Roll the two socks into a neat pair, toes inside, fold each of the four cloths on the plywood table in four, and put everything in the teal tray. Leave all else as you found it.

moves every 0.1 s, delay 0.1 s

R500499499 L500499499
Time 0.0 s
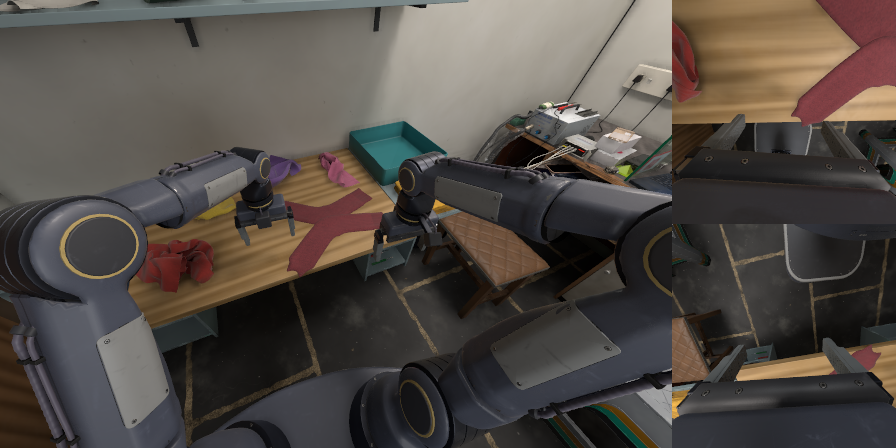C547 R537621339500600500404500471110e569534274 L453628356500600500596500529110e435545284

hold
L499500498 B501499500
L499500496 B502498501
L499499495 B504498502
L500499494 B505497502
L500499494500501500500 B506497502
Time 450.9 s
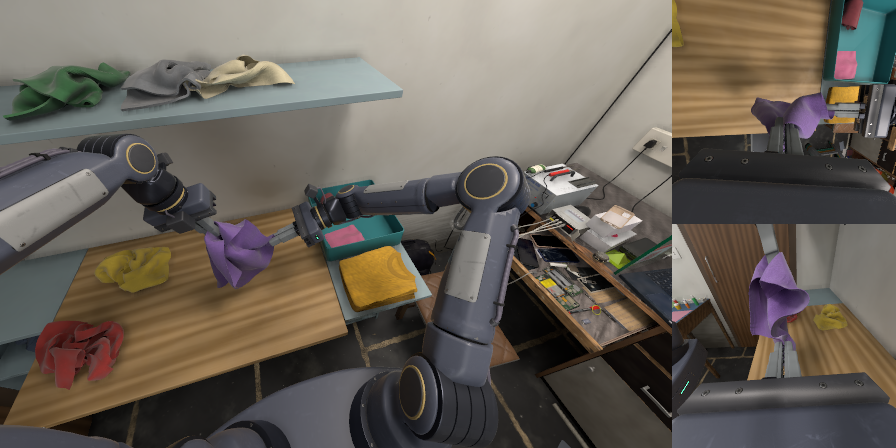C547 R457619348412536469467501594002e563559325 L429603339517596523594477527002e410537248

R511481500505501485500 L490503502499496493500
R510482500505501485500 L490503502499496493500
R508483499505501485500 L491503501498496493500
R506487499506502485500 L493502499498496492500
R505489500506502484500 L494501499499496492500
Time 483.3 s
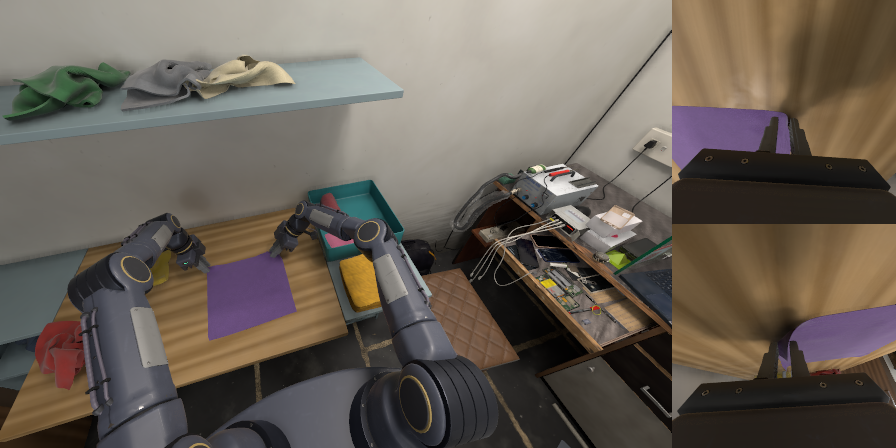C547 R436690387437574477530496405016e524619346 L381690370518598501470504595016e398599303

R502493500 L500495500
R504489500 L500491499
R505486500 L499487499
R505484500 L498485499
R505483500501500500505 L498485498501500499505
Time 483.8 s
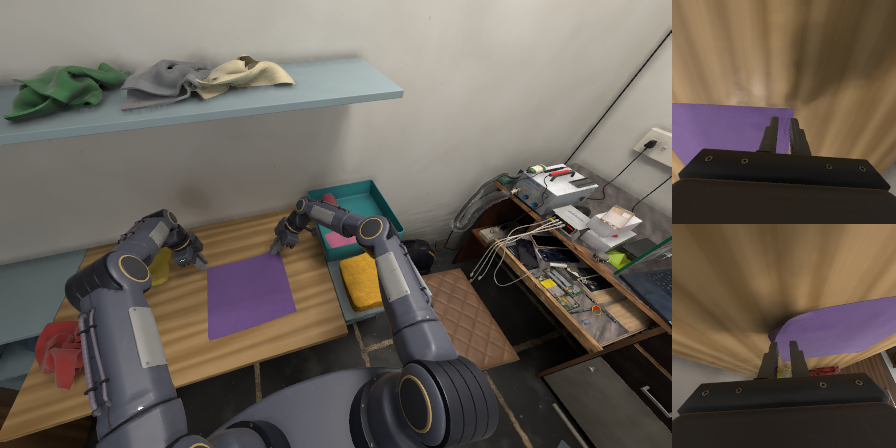C547 R437685388437574477530496405016e525616347 L380686370518598502470504595016e398597303

R505482497506497499500 L497483493502500496500
R506481493511493499510 L496481488503500492510
R506479488514491499500 L494479481504500489500
R507479484515491499505 L493478475505500488504
R507479480515492499500 L492476470505500489500
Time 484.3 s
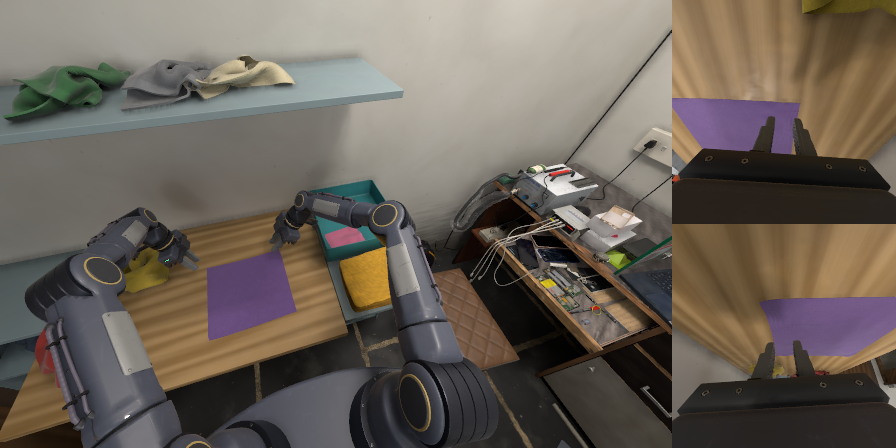C547 R440676385440578484539511409030e532605347 L377677364530595507471503596030e392591297

R507481478515492498505 L494476470505500489505
R507486479515491498500 L496478473504500489500
R505490480514491499500 L498480476504500489500
R504495481514492498500 L501483481503500490500
R502497482514492497504 L503484485503500491505
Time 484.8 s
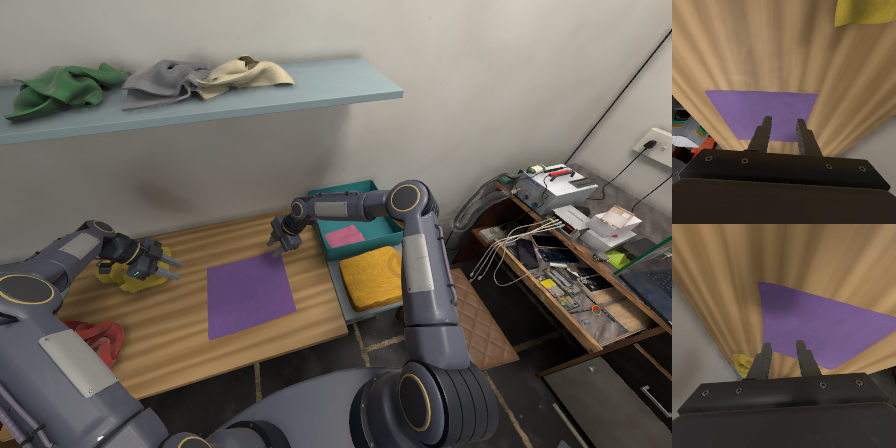C547 R443668373444583498554535424035e540585343 L374665350549586515471500596035e382581280

R499499482513492497500 L504486488502500492500
R498499482513493497500 L505487488502500492500e491500487
R496499482513493497500 L506488489502500492500
R494499482513493497503 L505487489503500491504
R494500481514492497500 L505488490503500491500
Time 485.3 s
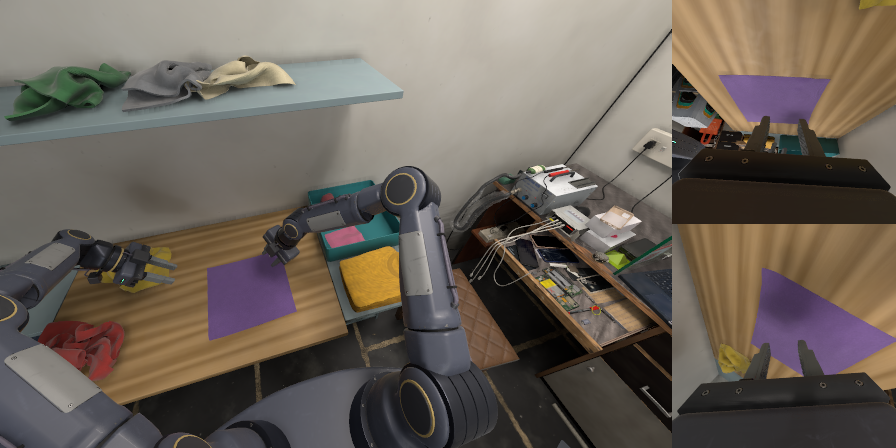C547 R442668365447584510564547440042e535575339 L376659345560578518471500596044e378580274

R493499481514492497500 L506489491502500492500
R493499481513493497500 L506489492502500492500
R493500482513493497504 L506490492503500492504
R493500481513493497500 L506491491503500492500
R494499481513493497500 L507491491502500492500
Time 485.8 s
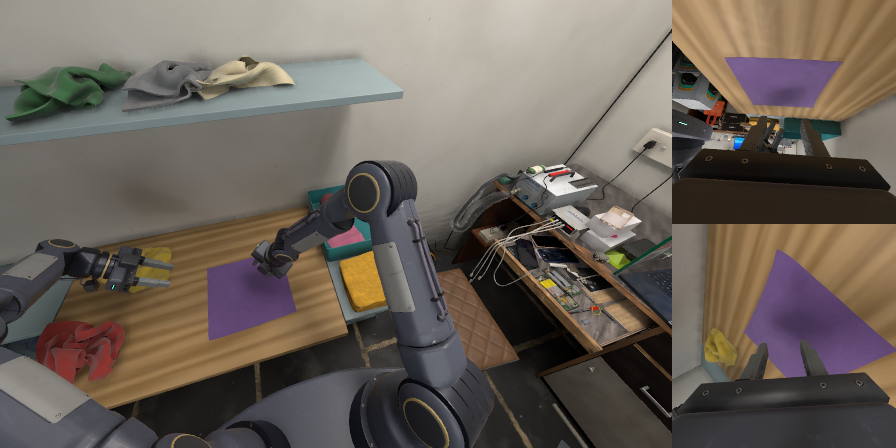C547 R437669355449583525575556465046e511558321 L379654340572566522471500596048e375580268

R495499482514493497500 L507491492502500492500
R496499483514493496503 L507492492502500492504
R497499484513493493500 L506493491502500492500
R498501484512493490500 L507493491502500493500
R498502484512493489500 L506493491502500493500
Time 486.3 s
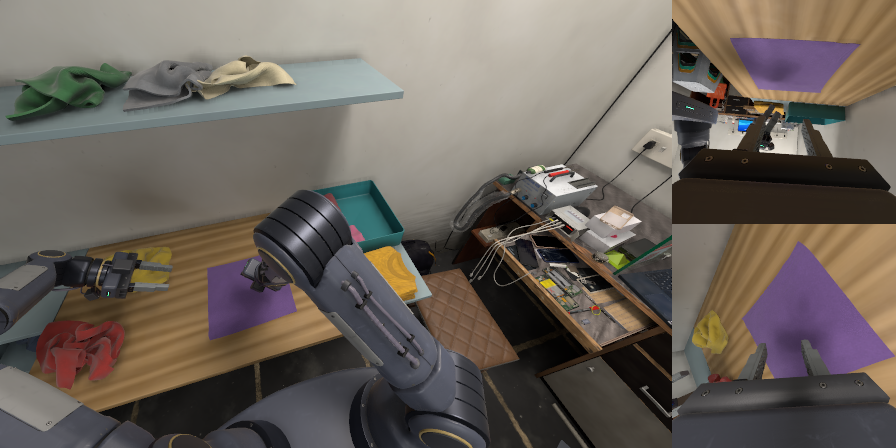C547 R435669346453580537584554489049e487555290 L382650336581554525470500596052e373581264

R499504483511493489500 L506493491503500493500
R498506483511493489500 L507494491502500493500
R499507484511493489500 L507494491502500494504
R499509484512493488500 L507494491502500494500
R499510484512493489503 L507495491502500493505
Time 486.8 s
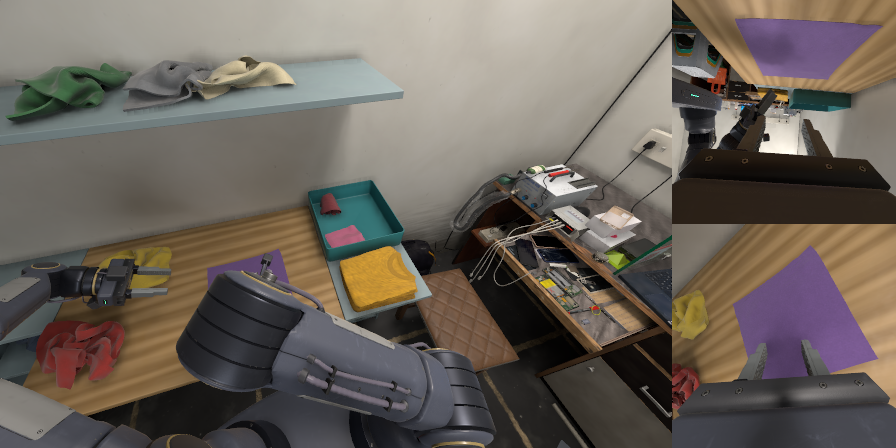C547 R434672338464580549593535510049e475563266 L385647332586543527470500596052e371582260

R499510484511493489500 L507495492502500493500
R499511484511493489500 L508496492502501493500
R499512484511493489500 L508495492502501493500
R500512485511493490500 L507496492502500494500
R501507491507496493500 L505497495
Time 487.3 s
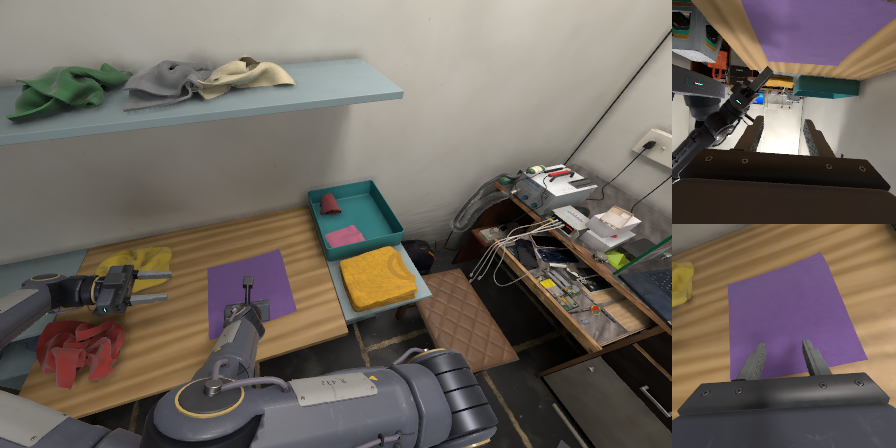C547 R433679330472575561595513528052e469577245 L389645328591530528471500596057e370583257

R501502496 L503498498501500499503
hold
hold
Re499505496
hold
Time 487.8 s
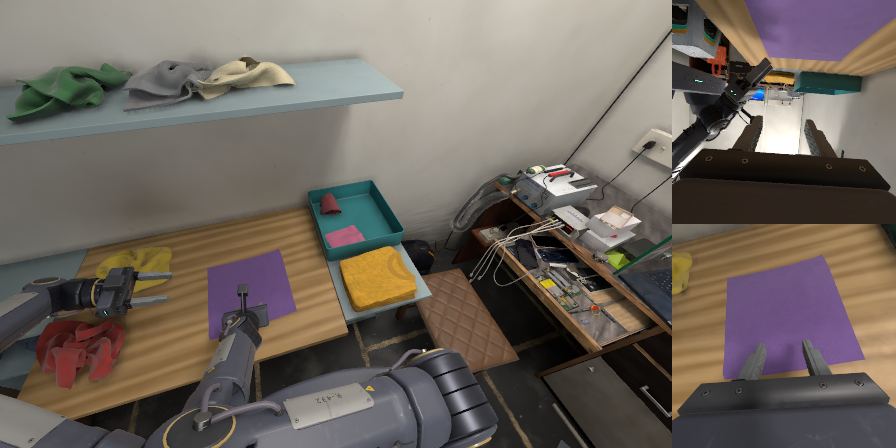C547 R433679329474574562595510529052e468578243 L389645328591529528471500596060e369584256

Re499507494
R502502498502499498500 L502499498500500499500
R501507492506496494500 L504498496501500497500
R501509489508495493500 L505498495501500496500
R501506492505497495500
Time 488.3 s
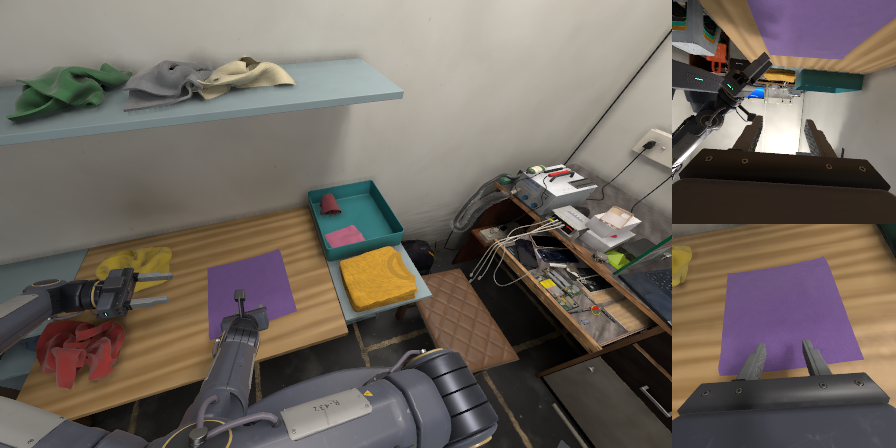C547 R433681327475572565594503533052e468581241 L390645327592527528471500596060e369584256

L502499498500500499500
L502499500
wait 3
R502499500
hold
R502499500
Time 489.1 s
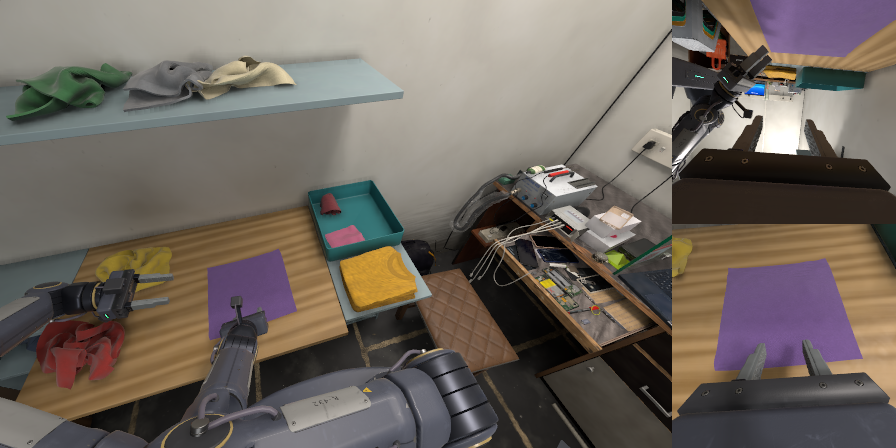C547 R433682326476571566594499534052e468580242 L390645327593525528471500596060e369585255

hold
hold
Re500501500
R502500500e500497506
Re500490516
Re501485524
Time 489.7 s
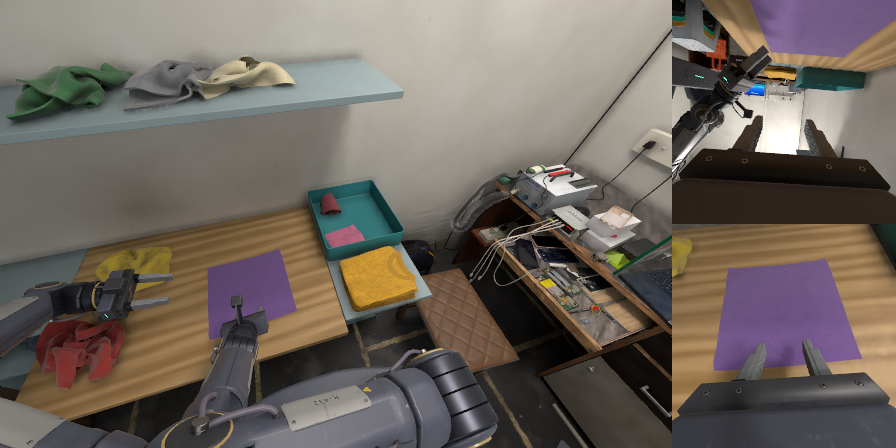C547 R433682326477571566594499534052e468580242 L390645327593525528471500596060e369584255

Re502484529
R501505500e500491527 L501499499
R502514500e495504519
R502520501e491515509
R502522501e490519505
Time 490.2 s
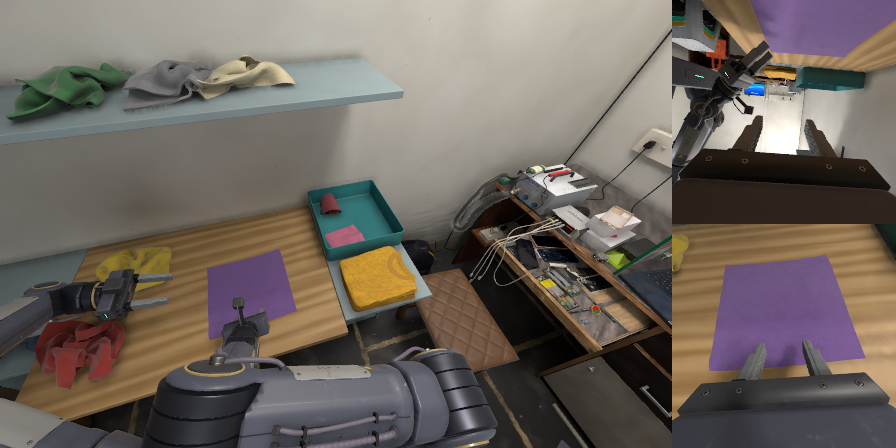C547 R433687327476571566594499534052e467577255 L390645326593525528471500596060e369584255

R502517500
hold
hold
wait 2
R501500500
R501501500
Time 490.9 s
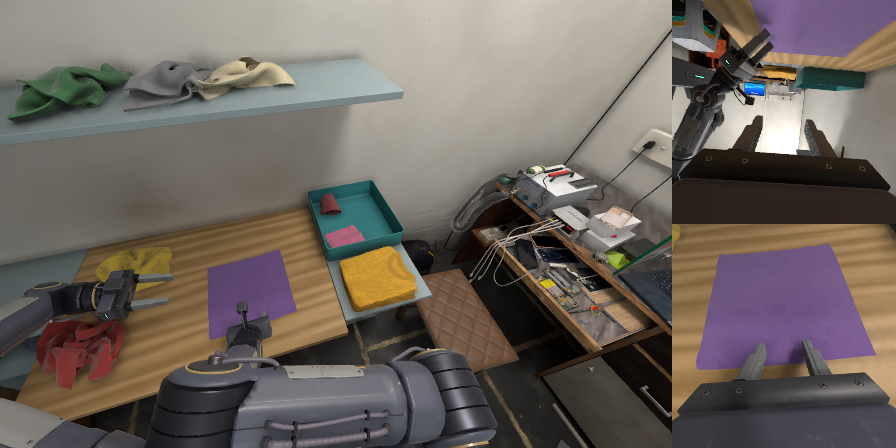C547 R433692327476571566594499534052e465581256 L390645326593525528471500596060e369584255

R502502500
R502503500
R501503500
R501502499
R501502499
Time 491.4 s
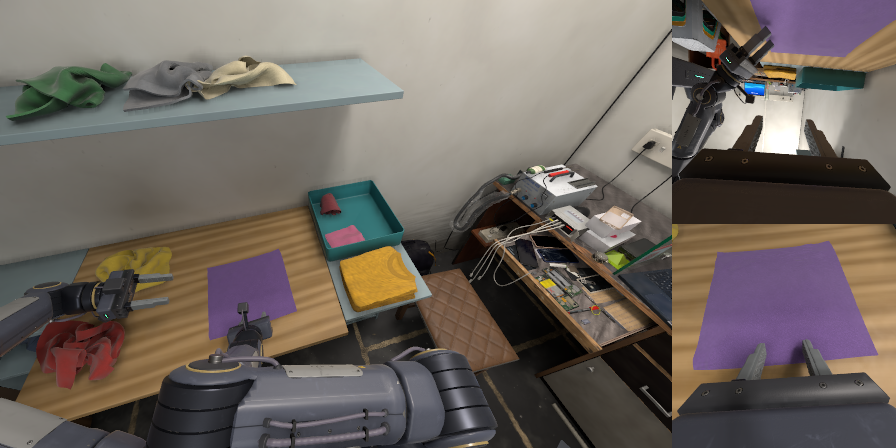C547 R433693327476571566594499534052e464582256 L390645326593525528471500596060e369584255

R501502499
R501502500
R501504500
R501499500
hold
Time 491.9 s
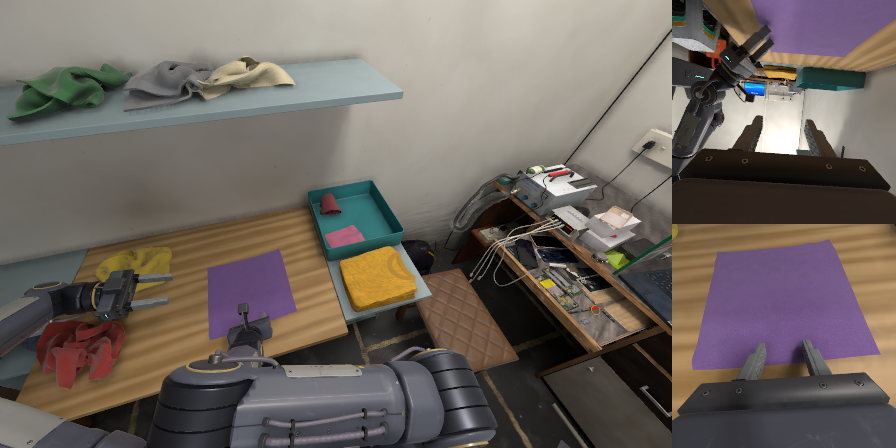C547 R433694327476571567594500534052e464582256 L390645327593525528471500596060e369585255

hold
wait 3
R502500499
R501501499
R501502499501499501500
hold
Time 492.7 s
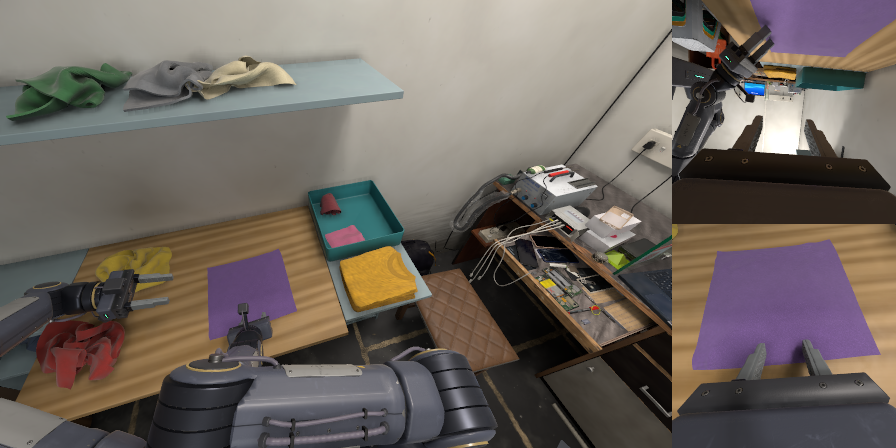C547 R433694327476571566594500534052e464582256 L390645326593525528471500596060e369584255

hold
R501503499499500500500
hold
R501502499
hold
hold
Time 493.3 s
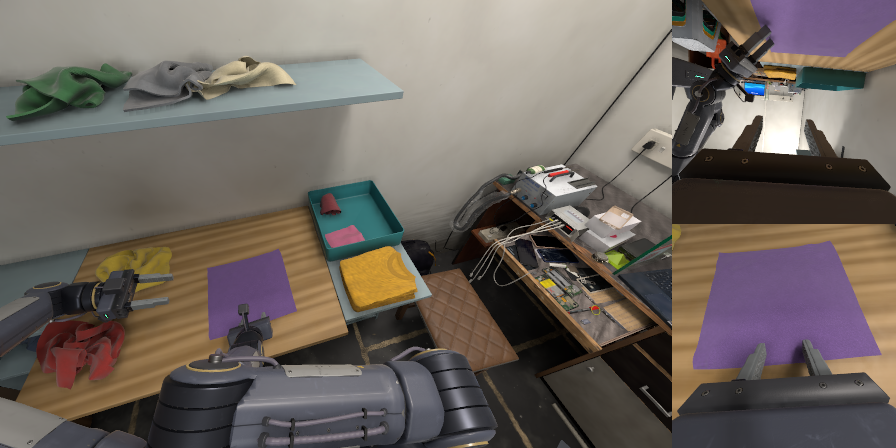C547 R433694327475570567594500535052e464583256 L390645327593525528471500596060e369585255

hold
hold
R501501499499500500490
hold
R501502499
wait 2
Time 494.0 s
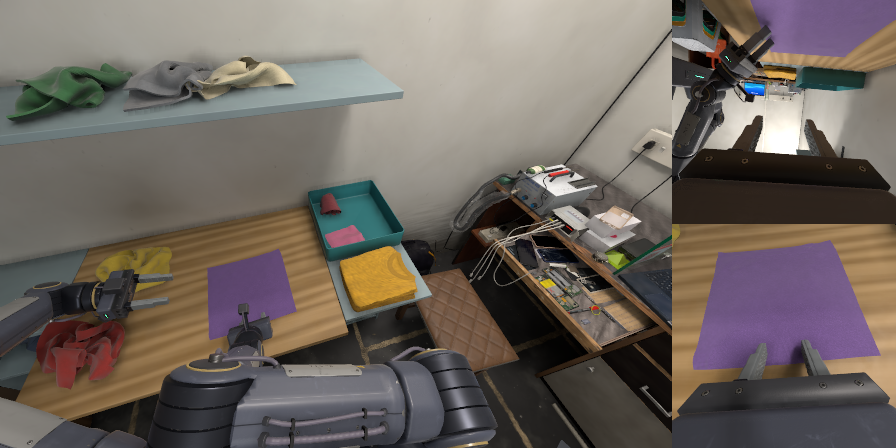C547 R433694327475570567594500534043e464583256 L390645326593525528471500596060e369584255

hold
R501502499500500500490
R501502499500500500490
hold
R501501499
R501501499499500500492
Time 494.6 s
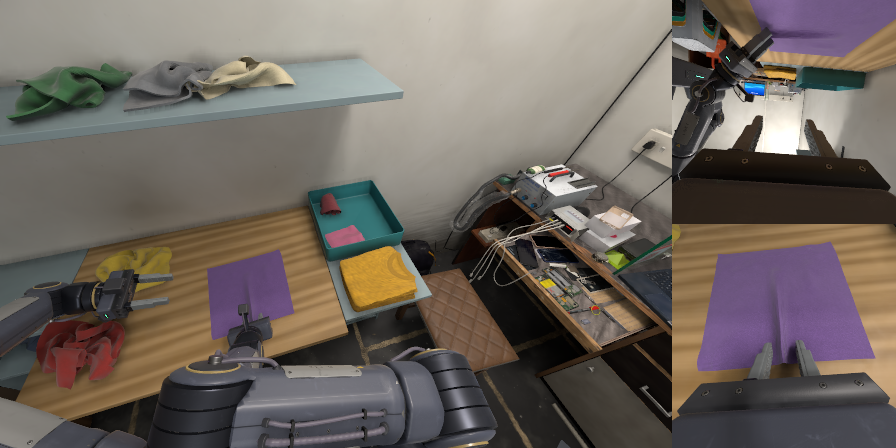C547 R433694327476570567594500534033e464583256 L390645326593525528471500596060e369585255

R501502499
hold
hold
R501502499500499500490
R501502499500499500490
R502502499499500500500
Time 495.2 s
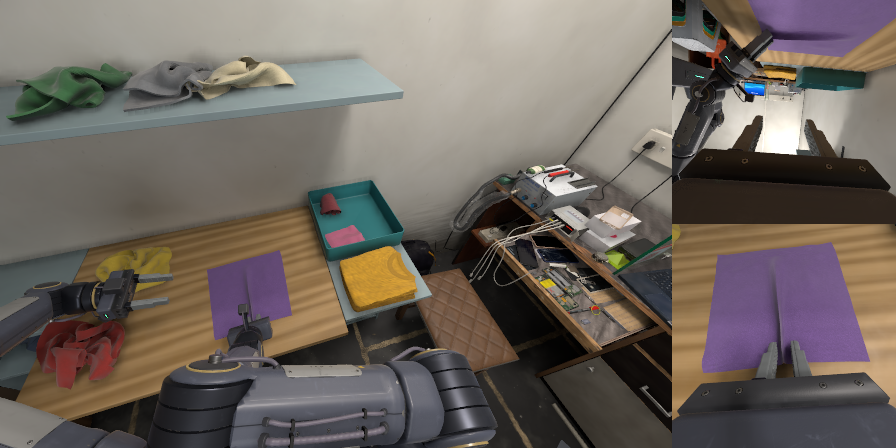C547 R433694327475570567594500535016e464583256 L390645326593525528471500596060e369584255

hold
R502502499499500500493
hold
hold
hold
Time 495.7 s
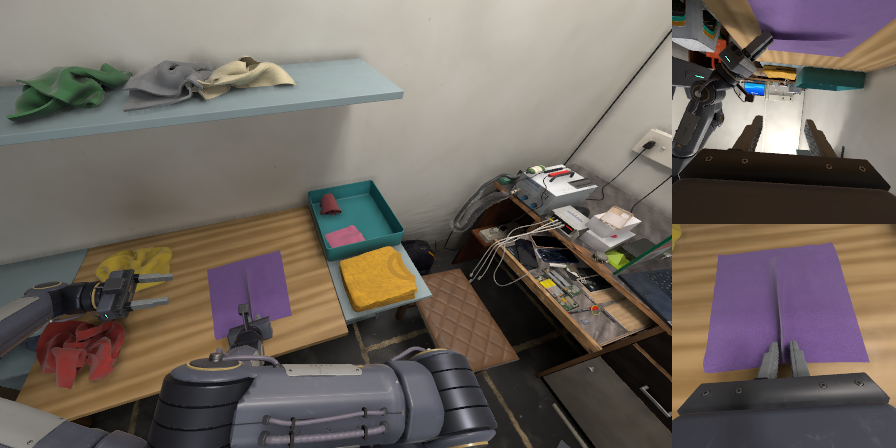C547 R433694327475570567594500535016e464582257 L390645326593525528471500596060e369584255

hold
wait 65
R501499500500500500500
hold
R501500500500500500495
hold
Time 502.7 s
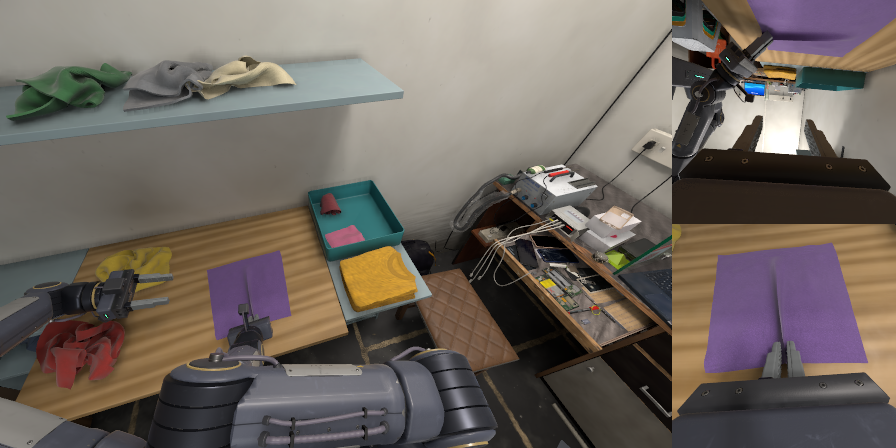C547 R433694327475570567594500535008e464582256 L390645326593525528471500596060e369584255

hold
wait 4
R501499500500500500512
hold
hold
hold
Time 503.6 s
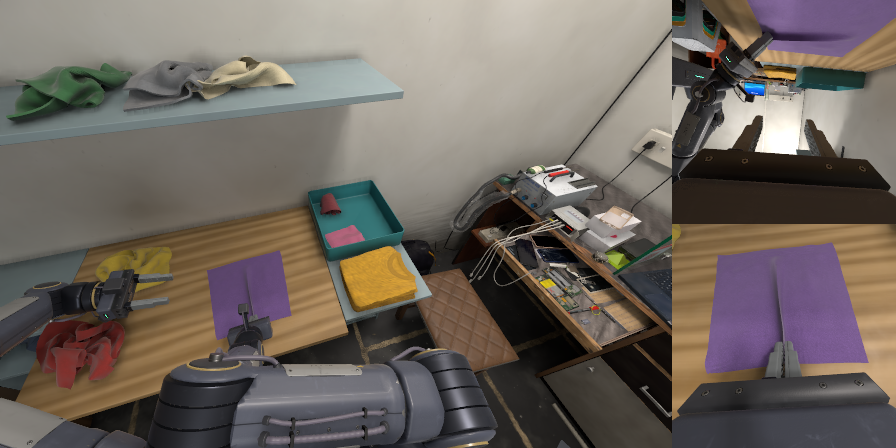C547 R433694327475570567594500535005e464582257 L390645326593525528471500596060e369584255

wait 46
R502500499500500500493
R502500499500500500493
R501499499500500500493
R501499500
hold
hold
R501499499500500501495
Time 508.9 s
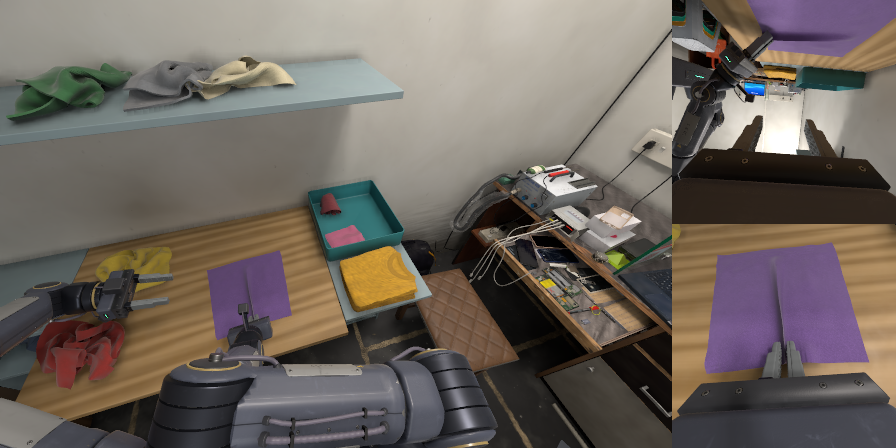C547 R433694327475570567594500535004e464582257 L390645326593525528471500596060e369584255

hold
hold
hold
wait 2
R501491504498500499500
R500481509495500498500
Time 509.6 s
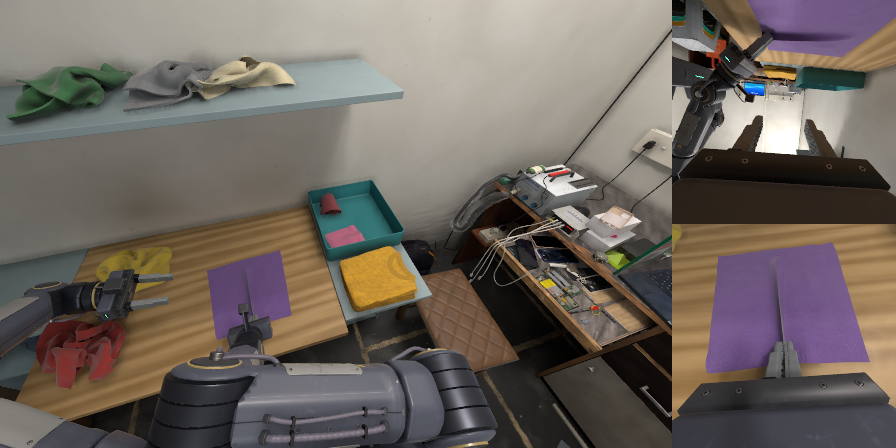C547 R433694327475570567594501535002e464582257 L390645326593525528471500596060e369584255

R500475511494500497500 L502499500
R500473510495500498500
R499470510495500498500 L503499499
R500468511494501498500
R502466512493501497500 L503499500
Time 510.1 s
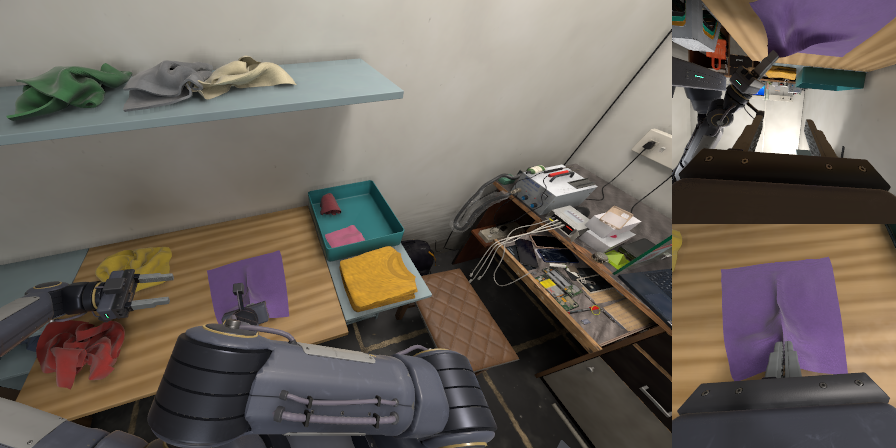C547 R432680333478578559594500534002e474564272 L391645327593525528471500596060e369584255

R503463512492501497500
R505459513491502497500 L503499500
R507457513491502497500 L503499500
R509457513491502497500 L504499500
R510460511491502497500 L504498499
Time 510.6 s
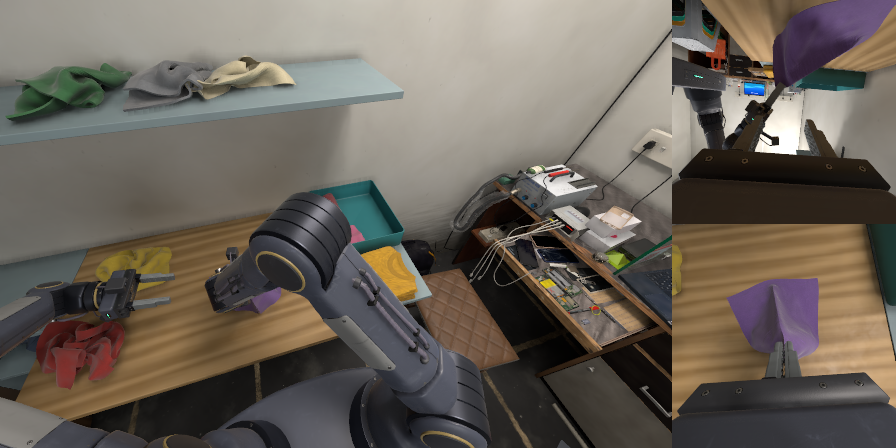C547 R434659339485587547595500531002e497550297 L391645327593525528471500596060e369584255

R510463509491502497500 L504498500
R510466506491503497500 L504499500
R510470503493508498500 L504499500
R510473501496513500500 L504499500500500500503
R510475501498515500500 L505498500
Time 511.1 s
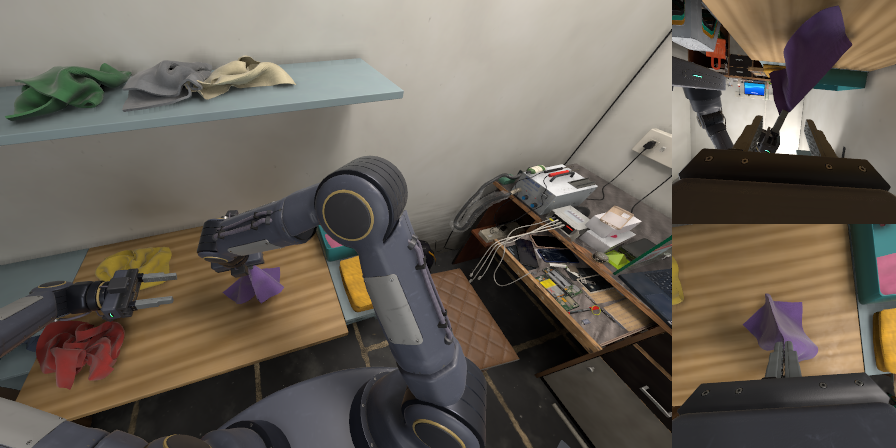C547 R438642343491593535597500524002e508547304 L393645327593525528471500596060e369583255

R510474502498516500500 L506498500
R510477501497516500500 L506498500
R511477501497516500500 L506498500
R510479501498516500500 L506497500
R509481501498515500500 L507497500
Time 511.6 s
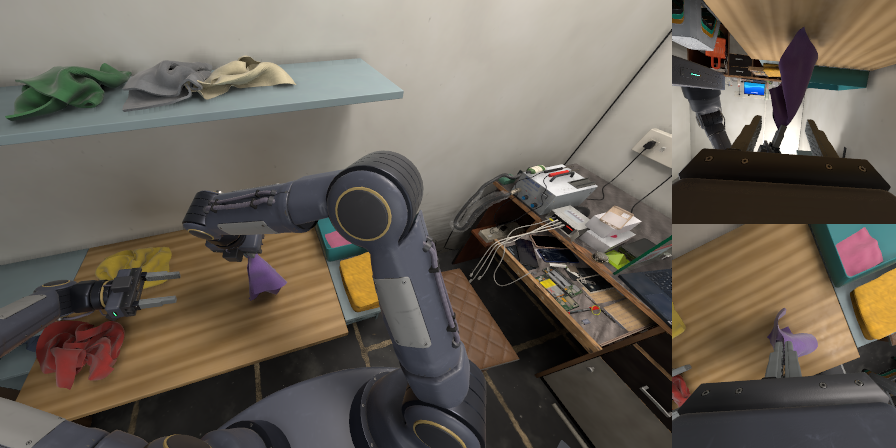C547 R443630344501595531600501495002e511544301 L395644327593525528471500596063e370582255

R509483500497515500500 L507498500
R509485501497516501500 L507499500500500500503
R507488501497516501500 L506499500
R506491500498516500500 L506498500500500500504
R505493499499516499500 L507498500
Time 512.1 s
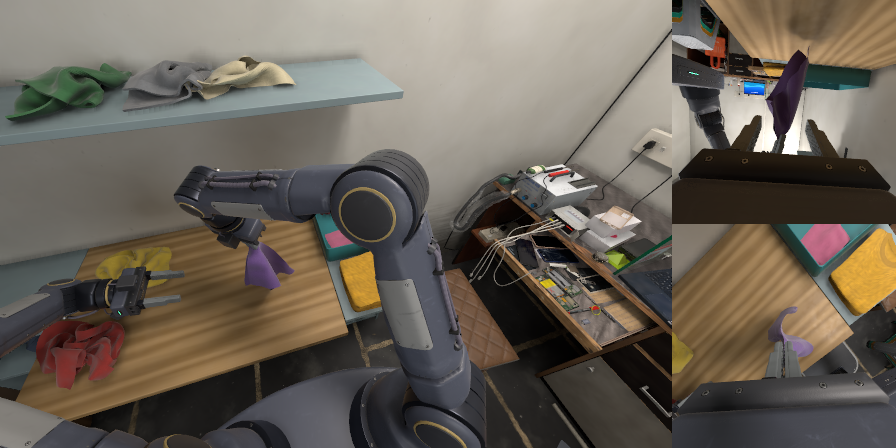C547 R447621345509597524593500465002e511543300 L398644328593525528471500596067e370581255

R504495499500516499500 L507499500
R504495499501516499500 L506499501
R504496499501516500500 L506499501
R504496499501517500500 L507499501
R504496499501517499500 L507499501
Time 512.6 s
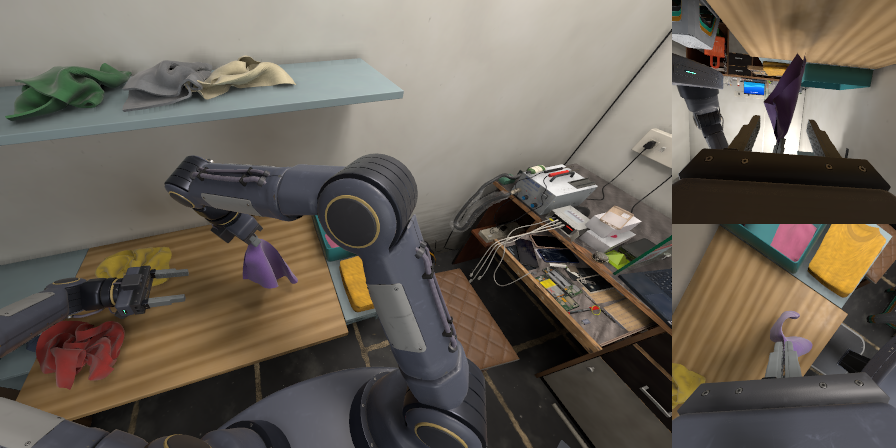C547 R448619345516596521581500441002e508544299 L400644329593525528471501596067e371580255

R504496499501516499500 L507499501
R504497498500516499500 L507499501500500501503
R504497498500516499500 L507498501
R503497498501516499500 L507499501
R503498498501517500500 L507499501
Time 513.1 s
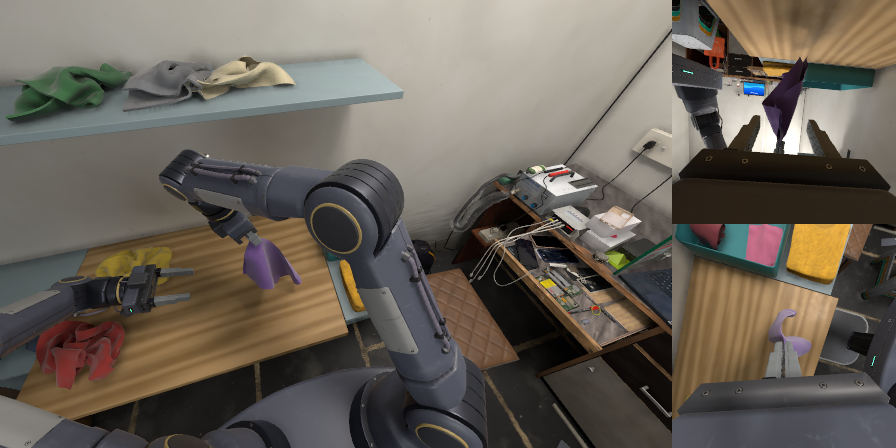C547 R450617344524596516559499419002e504546299 L404643329593525528471500596067e371579256

R502498498501517500500 L507499501
R503499498501517499500 L507499501
R502499498501515499500 L507499501
R502499498500510500500
R502499499500504500500
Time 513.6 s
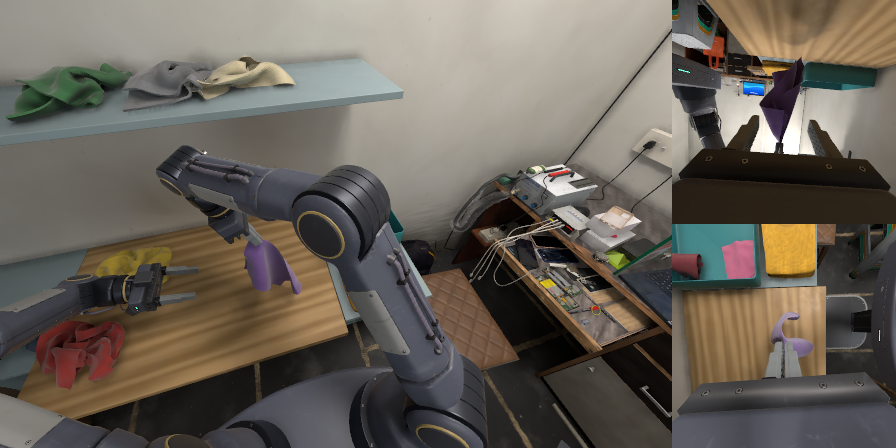C547 R450617344529595509531500405002e501548299 L407643330593525528471500596070e372578256

hold
R501499499
hold
hold
hold
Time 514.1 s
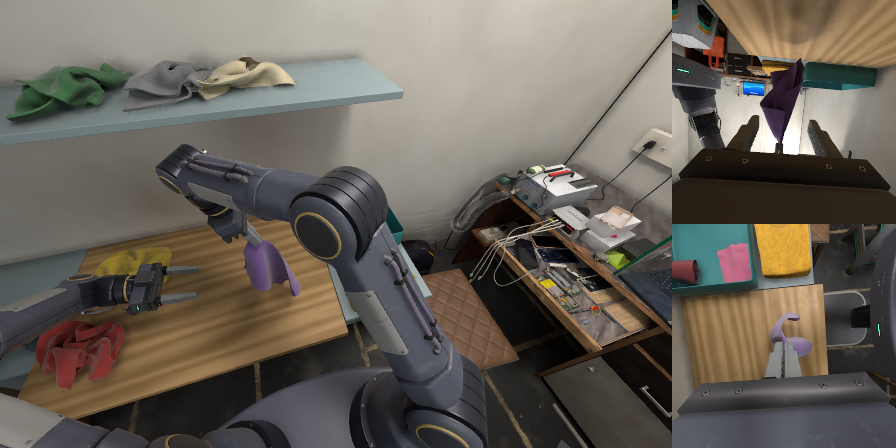C547 R450617344529595509529500404002e501549299 L407643330593525528471500596070e372578256

hold
hold
hold
hold
hold
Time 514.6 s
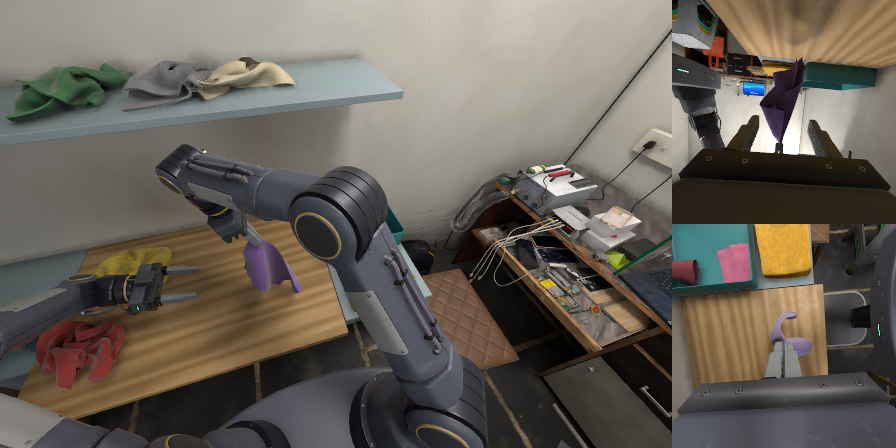C547 R450617344529595509529500404002e500549299 L407643330593525528471500596070e372578256

hold
hold
hold
hold
hold
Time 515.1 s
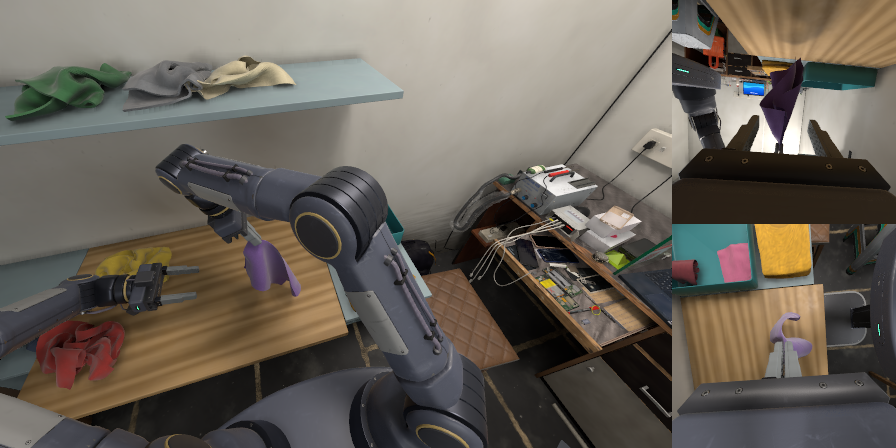C547 R450617344529595509529500404002e500549299 L407643330593525528471500596070e372578256

hold
hold
hold
hold
hold
